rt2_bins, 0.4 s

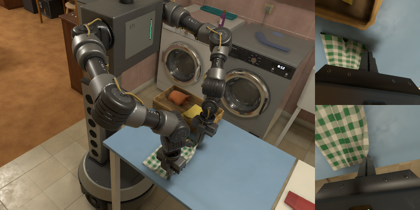R 514 -283 34, 2 9 -100, 99 -12 1, 2. L 532 -52 35, 0 -17 -99, 100 -5 1, 2. Base. Camera 769 -894 903, -39 68 -62, 83 55 9

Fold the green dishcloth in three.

0 127 128 129 128 128 128 255 127 128 129 128 128 128 255 128 128 128
